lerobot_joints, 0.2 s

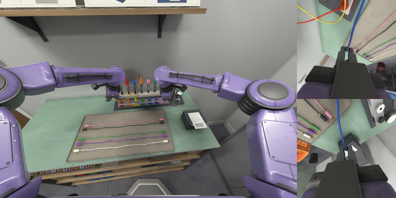R joints 112 22 69 86 -36 -127 35, 528 -151 177, -1 -41 -91, 93 -34 14, 13. L joints 131 23 41 90 -45 -99 11, 564 252 179, 11 48 -87, -91 -30 -28, 13. Torso joints 733. Base. Head 0 46. Camera 131 0 620, 70 0 -72, 0 -100 0
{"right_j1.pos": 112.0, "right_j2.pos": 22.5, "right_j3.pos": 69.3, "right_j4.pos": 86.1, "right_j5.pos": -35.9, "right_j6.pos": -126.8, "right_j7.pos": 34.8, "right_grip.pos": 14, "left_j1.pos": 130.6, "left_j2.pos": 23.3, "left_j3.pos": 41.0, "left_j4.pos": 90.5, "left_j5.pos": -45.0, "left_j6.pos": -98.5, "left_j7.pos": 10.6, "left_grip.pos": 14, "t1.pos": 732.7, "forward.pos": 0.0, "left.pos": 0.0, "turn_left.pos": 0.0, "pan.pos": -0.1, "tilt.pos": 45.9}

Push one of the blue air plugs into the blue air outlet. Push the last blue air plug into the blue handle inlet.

{"right_j1.pos": 110.7, "right_j2.pos": 21.3, "right_j3.pos": 71.7, "right_j4.pos": 82.5, "right_j5.pos": -37.9, "right_j6.pos": -123.7, "right_j7.pos": 33.4, "right_grip.pos": 0, "left_j1.pos": 129.7, "left_j2.pos": 21.7, "left_j3.pos": 42.2, "left_j4.pos": 86.0, "left_j5.pos": -43.4, "left_j6.pos": -96.8, "left_j7.pos": 12.0, "left_grip.pos": 0, "t1.pos": 732.7, "forward.pos": 0.0, "left.pos": 0.0, "turn_left.pos": 0.0, "pan.pos": -0.1, "tilt.pos": 45.9}
